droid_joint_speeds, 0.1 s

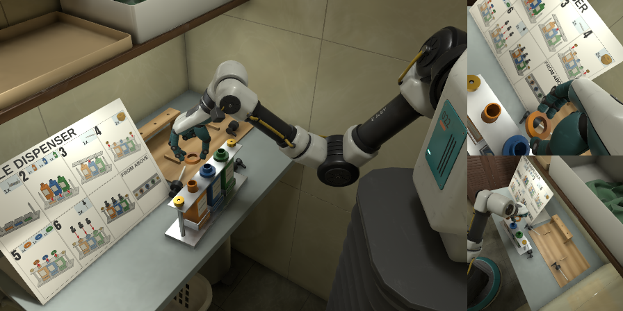R joints 21 12 109 13 -95 5, 506 -282 175, -4 3 -100, 100 0 -4, 35, tips 15 21 124, 24 72 125, 6 70 125, -10 42 56, -22 42 51. Torso joints 450. Base. Camera 339 487 808, 6 -77 -63, -100 -8 0

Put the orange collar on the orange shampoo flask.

[-0.10, -0.33, 0.19, 0.04, -0.01, -0.41, 0.79, 0.000, 0.000, 0.000, 0.000, 0.000, 0.000, 0.000, 0.000, 0.000, 0.000, 0.000, 0.000, 0.000, 0.000, 0.000, 0.000, 0.000, 0.000, 0.00]
